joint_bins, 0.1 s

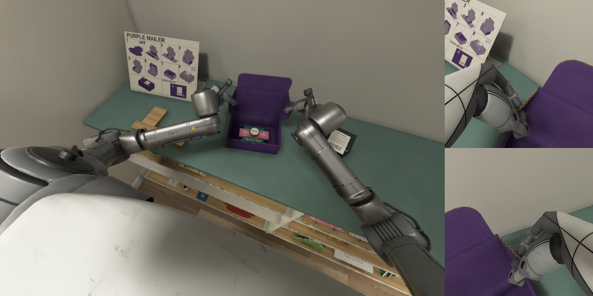R joints 35 23 -44 102 8 -64 108, 708 -13 192, 28 69 -67, 89 -45 -10, 0, tips 18 40 123, 19 60 123, 7 48 69, -11 45 62. L joints 22 43 -42 119 -1 -75 132, 655 218 192, 55 -50 -66, -60 -79 10, 0, tips 18 -40 123, 19 -60 123, 7 -49 68, -11 -45 61. Torso joints 865. Base. Head 24 57. Camera 118 29 700, 49 21 -84, 40 -92 0

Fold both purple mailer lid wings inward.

121 122 128 129 112 130 136 0 128 128 128 128 128 128 128 128 128 128 128 128 125 121 126 126 113 125 135 0 128 127 127 128 128 128 128 128 128 128 127 128 128 128 128 128 128 128
